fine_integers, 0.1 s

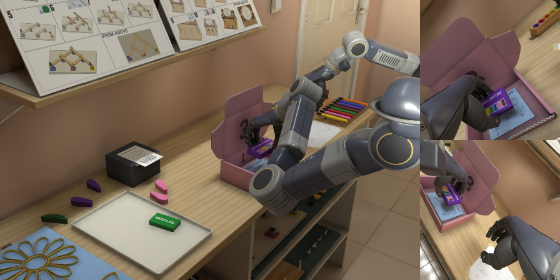R 472 -228 162, 0 0 -100, 91 41 0, 32, tips 15 24 124, 21 70 125, 4 70 125, -12 70 122, -27 73 110. L 504 -18 95, 4 0 -100, -100 5 -4, 45, tips 15 -15 125, 21 -75 126, 4 -76 125, -12 -76 122, -27 -71 109. Base. Camera -114 1087 727, 54 -72 -44, -80 -60 2
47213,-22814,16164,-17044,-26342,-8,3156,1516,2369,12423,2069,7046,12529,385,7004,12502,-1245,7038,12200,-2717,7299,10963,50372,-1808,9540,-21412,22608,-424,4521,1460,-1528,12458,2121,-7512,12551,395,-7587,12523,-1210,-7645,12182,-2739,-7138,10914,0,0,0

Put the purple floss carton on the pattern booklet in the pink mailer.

47213,-22835,16161,-17047,-26349,4,3167,1579,2378,12414,2066,7050,12526,388,6992,12499,-1242,7042,12197,-2719,7295,10965,50410,-1751,9481,-21411,22609,-419,3021,1560,-2828,12258,2102,-6815,12457,401,-7194,12445,-1310,-7445,12182,-2736,-7122,10913,-4,-4,1
